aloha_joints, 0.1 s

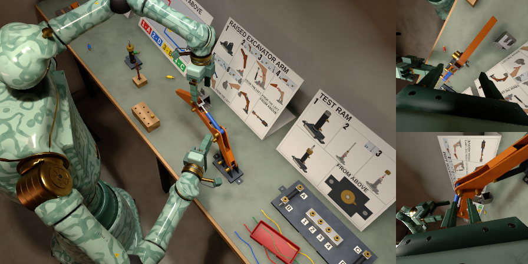R joints 38 47 -58 105 -10 3 -35, 526 -89 193, 62 78 -6, 2 -10 -99, 24. L joints 112 17 -111 71 147 -87 28, 546 62 277, -5 -22 -97, 70 69 -19, 84. Torso joints 377. Base. Camera 304 -711 1267, 16 52 -84, 96 -29 0
[1.955, 0.298, -1.934, 1.242, 2.562, -1.524, 0.489, 0.76, 0.659, 0.812, -1.020, 1.826, -0.170, 0.059, -0.617, 0.21, 0.377, 0.000, 0.000, 0.000]

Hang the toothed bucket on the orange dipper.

[1.934, 0.480, -1.913, 1.327, 2.619, -1.501, 0.681, 0.76, 0.657, 0.810, -1.019, 1.823, -0.171, 0.060, -0.618, 0.21, 0.378, 0.000, 0.000, 0.000]
